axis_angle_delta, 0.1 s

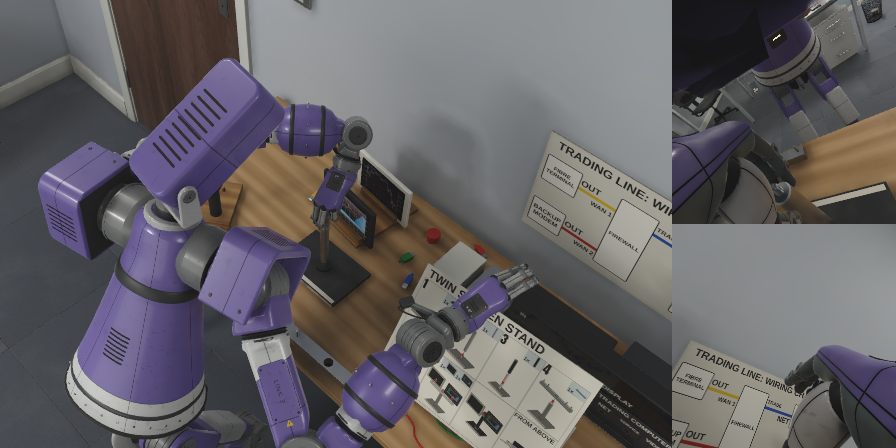R 354 -556 1146, 79 -22 -57, 47 -40 79, 96, tips 15 -12 123, 21 106 124, 4 106 125, -12 107 122. L 433 -105 982, 1 1 -100, 100 8 1, 22, tips 14 -29 123, 24 -65 124, 6 -67 125, -11 -43 55. Base. Camera -533 -695 2320, 55 32 -77, 54 -84 3

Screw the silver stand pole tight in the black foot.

right position: 0.0 0.1 0.0; rotation: -0.91 0.34 -0.26 0.1; thumb: 0.0 0.0 0.0; index: 0.0 0.0 0.0; middle: 0.0 0.0 0.0; ring: 0.0 0.0 0.0
left position: 0.0 0.2 0.0; rotation: -0.02 0.00 1.00 29.5; gripper: 2.4; thumb: 0.0 0.2 0.1; index: 0.0 0.0 0.0; middle: 0.0 0.0 0.0; ring: 0.0 0.1 0.5
base: 0.0 0.0 0.0
